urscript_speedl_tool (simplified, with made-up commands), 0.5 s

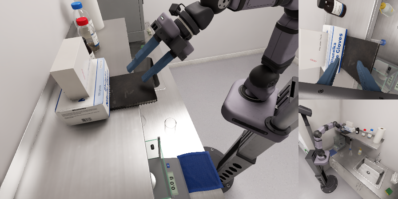R -55 287 360, -76 62 -21, 60 79 16, 54. Camera 1763, -6 76 65, 100 7 0

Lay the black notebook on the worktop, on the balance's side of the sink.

speedl(in_tool([0.009, 0.125, -0.005, 0.49, 0.02, 0.01]), a=5)
rq_move(160)
